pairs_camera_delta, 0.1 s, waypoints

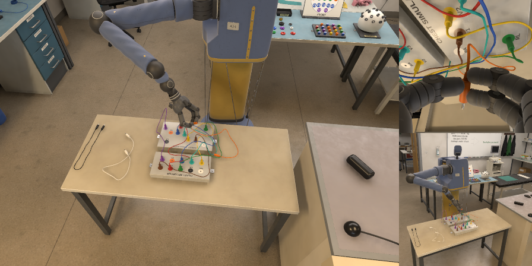R -32 -52 1464, 51 74 43, 51 -67 55, 2, tips 0 -13 159, 15 11 160, -15 12 160. Base. Camera 1249, 0 -64 -77

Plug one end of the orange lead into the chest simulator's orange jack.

position x=-32 y=-7 z=+7 rotation rx=+18.3 ry=+37.7 rz=+8.9 grip=-2 thumb thumb_x=+0 thumb_y=+15 thumb_z=-10 index index_x=+0 index_y=-9 index_z=-6 middle middle_x=+0 middle_y=-13 middle_z=-7 | base forward=+0 left=+0 turn_left=+0.0
